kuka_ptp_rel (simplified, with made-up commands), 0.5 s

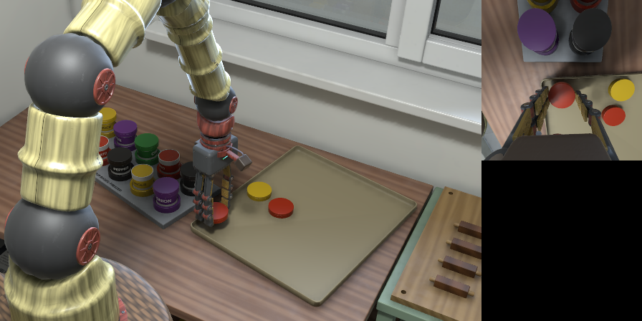R joints -21 22 41 91 0 27 -73, 522 187 56, -1 -1 -100, 100 8 -1, 57. Torso joints 282. Base. Camera -318 -705 1117, 57 56 -60, 71 -70 2

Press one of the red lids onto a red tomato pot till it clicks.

PTP_REL {A1 -8.08, A2 2.19, A3 -5.35, A4 -6.21, A5 0.29, A6 9.46, A7 7.81}
GRIP(48.0)
